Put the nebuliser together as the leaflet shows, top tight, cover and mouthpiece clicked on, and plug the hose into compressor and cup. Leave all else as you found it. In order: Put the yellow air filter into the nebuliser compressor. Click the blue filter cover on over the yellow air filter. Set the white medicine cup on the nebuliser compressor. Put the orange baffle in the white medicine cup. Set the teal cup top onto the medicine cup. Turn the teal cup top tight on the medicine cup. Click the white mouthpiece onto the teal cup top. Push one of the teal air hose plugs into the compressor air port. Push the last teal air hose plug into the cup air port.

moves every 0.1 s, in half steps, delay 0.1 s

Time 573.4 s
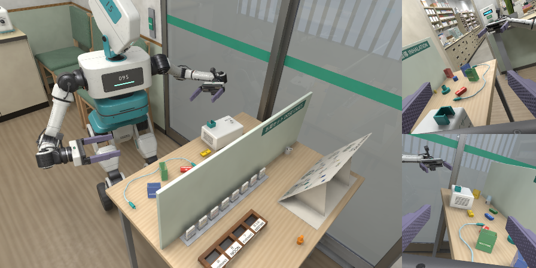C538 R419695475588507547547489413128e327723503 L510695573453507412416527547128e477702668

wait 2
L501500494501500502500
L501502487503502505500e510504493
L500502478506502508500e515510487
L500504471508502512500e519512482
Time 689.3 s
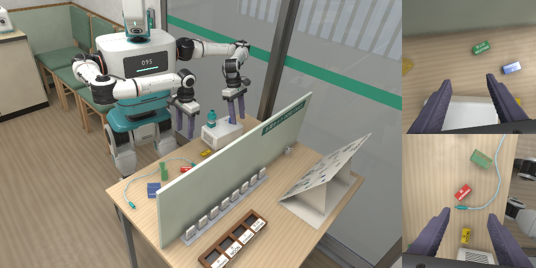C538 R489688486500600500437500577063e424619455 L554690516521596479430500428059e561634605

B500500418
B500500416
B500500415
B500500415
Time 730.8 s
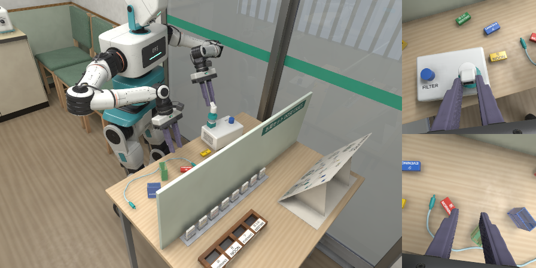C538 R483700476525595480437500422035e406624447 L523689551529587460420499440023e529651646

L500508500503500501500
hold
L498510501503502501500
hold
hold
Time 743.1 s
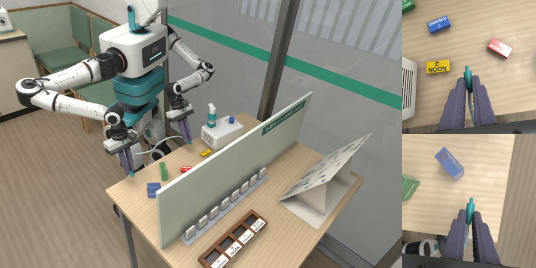C538 R437713455512599488429500430011e355630464 L495717514529590469427500431012e515663598

R561466570506500506500 L511478574501504502500
R564470568 L521484575500504500500
R566472567504498502500 L528492575502504499500
R566474567504496502500 L534498573
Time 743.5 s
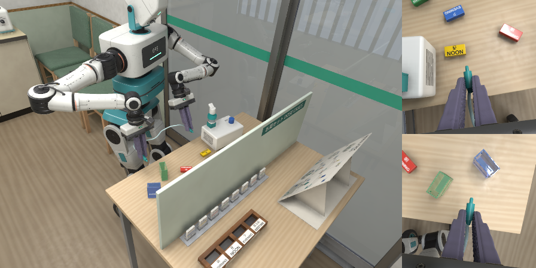C538 R449705470508599492429500429011e373630454 L497712530528590468425499433012e522662612

R566474567 L539502570503502501500
R567474569501498502500 L542504568501504502500
R565474570e619478491 L542506568
R565474570503500501500e613470500 L544508567500502500500
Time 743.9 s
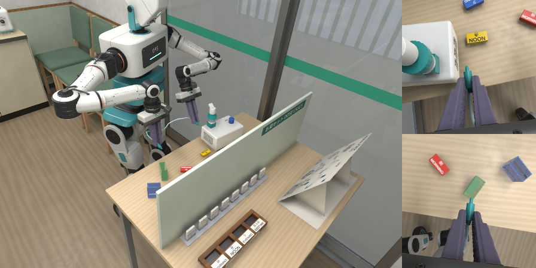C538 R463699485506600494431500428011e397629447 L505712546527591468424500435012e526660631

R563474571502500499500 L543508565500502500500
R560474573 L545512564500504500500e492476596
R558474574499500498500 L546518563
R558474574498500497500 L548526559502502499500
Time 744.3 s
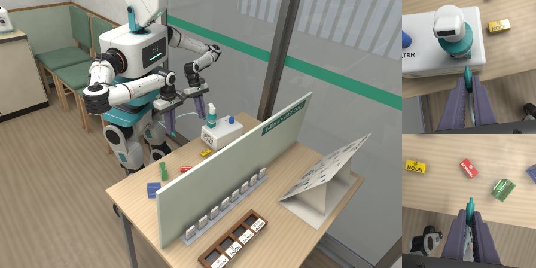C538 R477694501505600494431500428011e422623450 L515714560526591467422500437012e526657652

R557476575497500495500 L549532556
R557476575496500493500 L550538551500502500500
R555476576496500493500 L548542547
R555474576496500493500 L547544543500502500500
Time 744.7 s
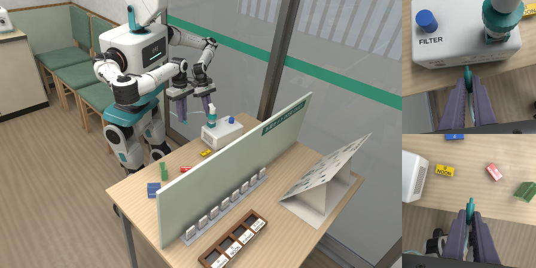C538 R490688517508599491431499428011e444619459 L525721572526591467421500438012e521653668

R555474576497500495500 L546542534
R555476576497500495500 L540532514500502500500
R553476577496500493500 L530522495
R553476577497500492500e552478576 L516512492
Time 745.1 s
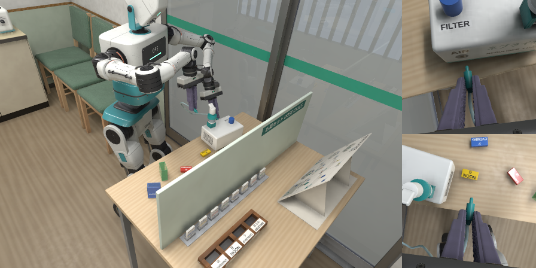C538 R501683534511599488430499428011e461615474 L535730579525591467420500439012e517652675

R557476575497500492500e546476580
R561480575497498492500
R566488571500494493500
R576498560506488491500
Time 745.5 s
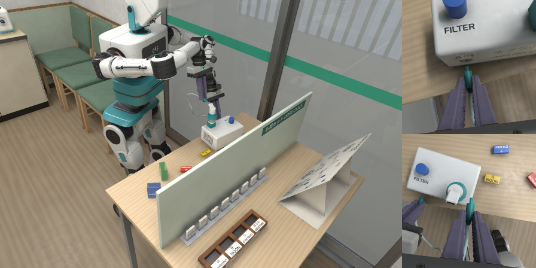C538 R514678551516598484431500428011e472610492 L537731578525591467420500440012e517653674

R584512548511482488500
R589528525517474486500
R586544503523466485500
R577552483525460483500
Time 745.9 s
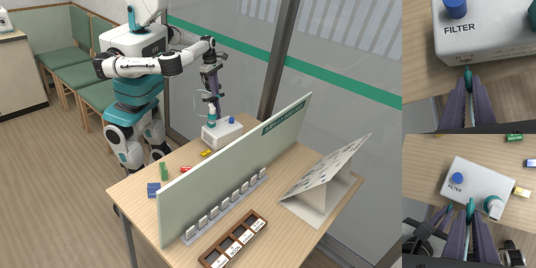C538 R531680562524597494441509420011e477614501 L537731578526591466420500440012e517653674

R567556470527458482500
R562558467527460482500
R562560467525462483500
R562564474522466486500
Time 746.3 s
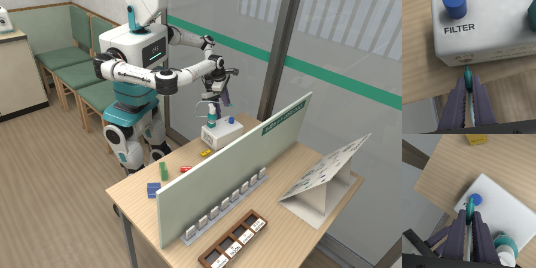C538 R545690558532593518465529411011e473629488 L537731578526591466420500440012e517653674

R561566479517472486500
R552562488512480490500
R536558493507486493500
R521550498
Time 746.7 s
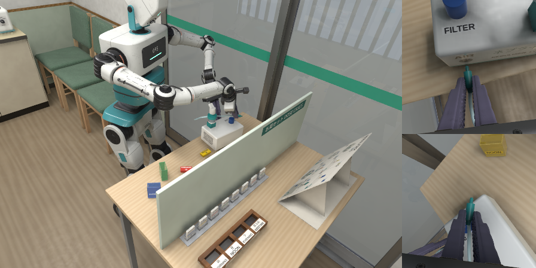C538 R559706553533585541492545411011e471643488 L537731578526591467420500440012e517653674

R511540498501498497500
R503522501
R500508500
hold
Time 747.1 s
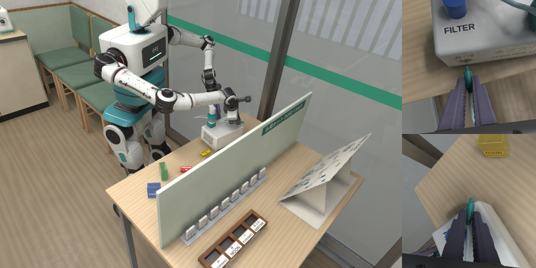C538 R562714552534584543496547412011e472649492 L537731578525591467420500440012e517653674

hold
R500502500
R500508500
R500514500
R500514500
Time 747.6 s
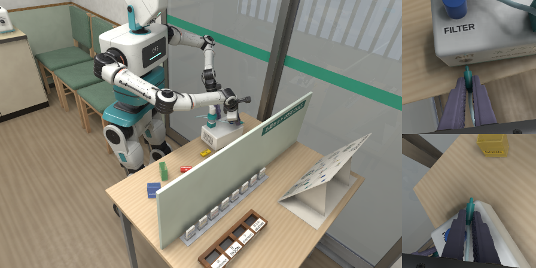C538 R562715552534584543496547412011e472649492 L537731578525591467420500440012e517653674

R500514500
R499516498
R499520498
hold
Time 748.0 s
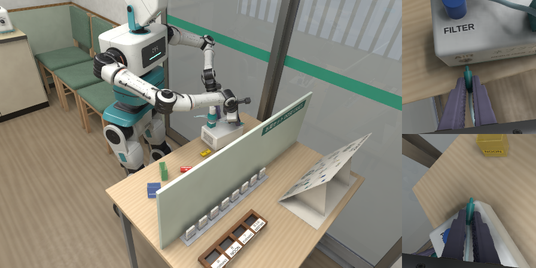C538 R562716552534583543496547412011e471650492 L537731578526591466420500440012e517653674

hold
R499522498
R499528498
R499534498
R499540498
R499544498
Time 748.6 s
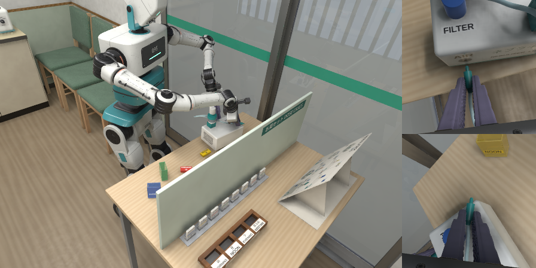C538 R562716552535583543496548412011e471650492 L537731578526591466420500440012e517653674

R499548498
R499550498
R499552498
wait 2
R497554499 L508504497
L513506494e507494493
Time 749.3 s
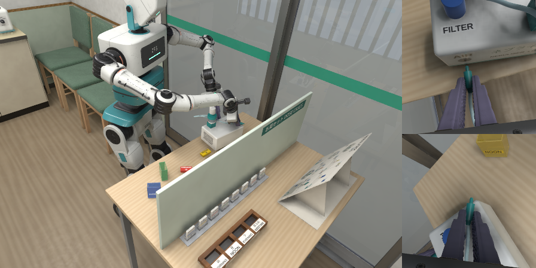C538 R562716552535583544496548412011e471651492 L537731578526591466420500440012e517653674

L514506493
L514504493
L512504492
L512504490
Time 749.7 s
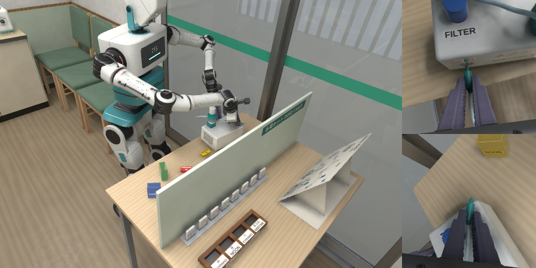C538 R562716552535583544496548412011e471651492 L539731577526591466420500440012e519653673

L512502490
L514500488497500499500
L519500485
L521498481495500496500
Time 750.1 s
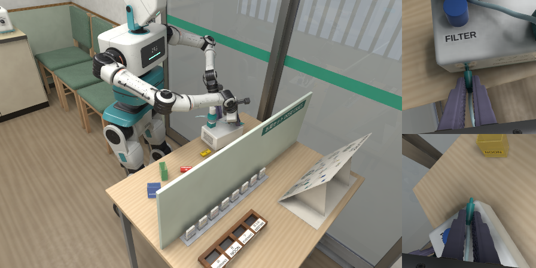C538 R562716552535583543496548412011e471651492 L539731576525591467420500439012e519653671

R498554501 L525496479
L527494475492500496500
L531492470491502494500
L533490466490502492500
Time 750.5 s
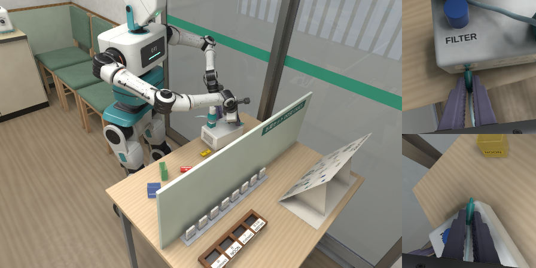C538 R562716552536583543496547412011e471651492 L540731575525591467420500439012e520653670

L536490464
R498556501 L537490461487500492500
L535492465
L532492469
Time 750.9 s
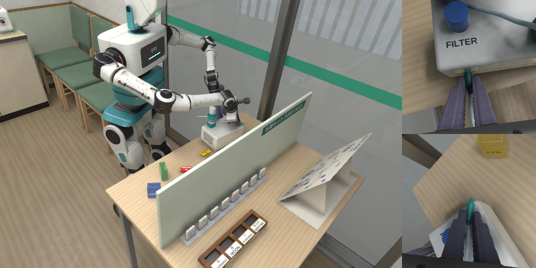C538 R562716552536583543496547412011e471651492 L541731574525591466420499440012e520653670

L532490469
L531488470
L525490476493500493500
L519494485495500496500
L513498491496500498500
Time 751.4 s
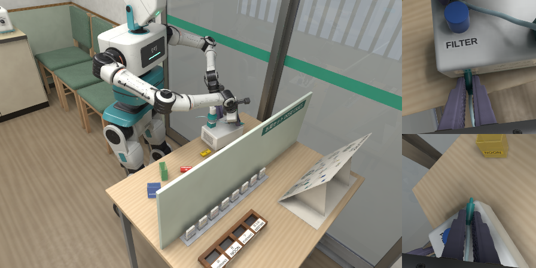C538 R562716552536583543496547412011e471651492 L541731574525591466420500440012e520653669

L509500496497500499500
L504502499499500498500
L502504503500500500500
L500504507501500502500
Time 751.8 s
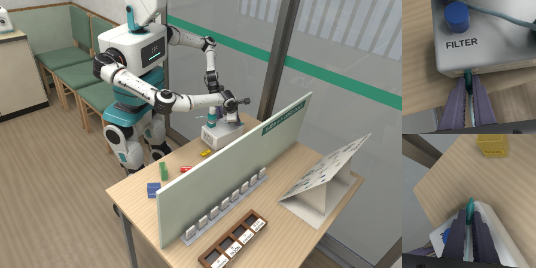C538 R562716552535583544496548412011e471651492 L541731574526590466420500440012e520654670

L497506509502500503500
hold
hold
L504504499500500500500
hold
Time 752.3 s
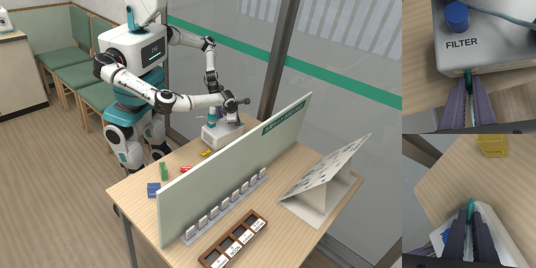C538 R562716552535583544496548412011e471651492 L541731574526590465420500440012e520654670

hold
L504504502
L504504502501500502518
hold
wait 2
